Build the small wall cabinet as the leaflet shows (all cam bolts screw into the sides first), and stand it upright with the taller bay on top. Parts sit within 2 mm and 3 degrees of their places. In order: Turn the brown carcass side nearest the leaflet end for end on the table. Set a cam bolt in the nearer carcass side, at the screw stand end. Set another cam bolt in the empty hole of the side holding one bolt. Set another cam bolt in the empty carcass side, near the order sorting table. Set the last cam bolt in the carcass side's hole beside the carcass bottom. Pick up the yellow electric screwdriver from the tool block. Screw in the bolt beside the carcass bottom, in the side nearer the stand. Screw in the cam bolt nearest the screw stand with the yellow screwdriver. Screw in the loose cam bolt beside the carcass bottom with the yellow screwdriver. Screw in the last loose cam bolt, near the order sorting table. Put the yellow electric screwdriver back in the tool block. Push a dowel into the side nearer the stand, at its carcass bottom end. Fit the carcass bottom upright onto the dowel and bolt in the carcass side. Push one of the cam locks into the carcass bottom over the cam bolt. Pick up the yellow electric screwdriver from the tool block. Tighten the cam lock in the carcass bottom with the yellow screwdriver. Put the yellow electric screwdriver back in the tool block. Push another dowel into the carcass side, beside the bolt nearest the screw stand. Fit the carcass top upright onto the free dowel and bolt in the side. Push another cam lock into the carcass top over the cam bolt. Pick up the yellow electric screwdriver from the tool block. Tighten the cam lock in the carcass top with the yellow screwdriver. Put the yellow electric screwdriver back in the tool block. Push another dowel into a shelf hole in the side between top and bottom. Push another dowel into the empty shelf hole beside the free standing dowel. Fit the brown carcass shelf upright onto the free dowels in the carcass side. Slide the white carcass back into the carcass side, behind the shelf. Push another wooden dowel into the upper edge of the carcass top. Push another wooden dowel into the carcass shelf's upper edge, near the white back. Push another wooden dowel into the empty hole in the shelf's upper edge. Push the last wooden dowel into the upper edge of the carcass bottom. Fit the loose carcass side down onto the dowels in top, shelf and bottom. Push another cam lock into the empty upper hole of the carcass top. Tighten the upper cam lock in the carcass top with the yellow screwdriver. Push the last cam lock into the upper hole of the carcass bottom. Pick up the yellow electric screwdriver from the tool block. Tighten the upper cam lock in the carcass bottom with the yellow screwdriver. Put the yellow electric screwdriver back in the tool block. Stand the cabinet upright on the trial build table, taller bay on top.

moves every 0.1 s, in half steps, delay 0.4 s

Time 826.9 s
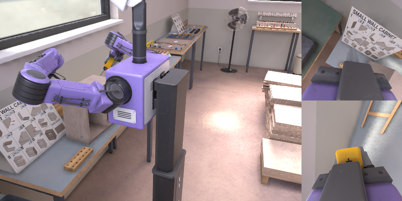C525 R424646731432566532573564524046e450581635 L370623525443582504501497600000e411575440

R552502364470436539500 L585500649504554507500
R559508362467432534500 L585502649504554505500
R565512368467434527500 L587504649504556505500
R570516377465436522500 L586506647504556505500
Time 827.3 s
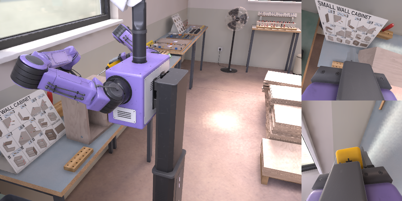C525 R433644715408537512539589525046e462574645 L384623551445580523534496594000e405568456

R565520402469448516500 L586512647504556507500e491514616
R554524426476460512500 L585518643504554507500e495524617
R535522458485474507500 L579526630504548505500
R519514479 L566536609504542505500
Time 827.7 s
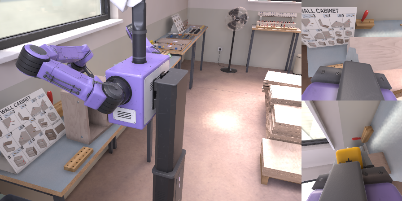C525 R444646689407513467509599514046e486573659 L401624580453578542565497576000e400565481

L545540576503530503500
L526542542
L509540516503508501500
L503538503
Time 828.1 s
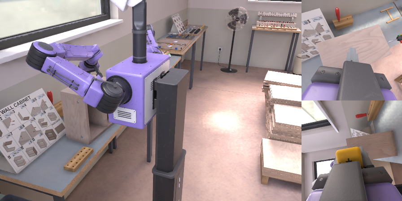C525 R452650677416500446500600501046e496578664 L415628605466576556585499553000e400569501

L500534500
L500530500
L500522500
L499522498
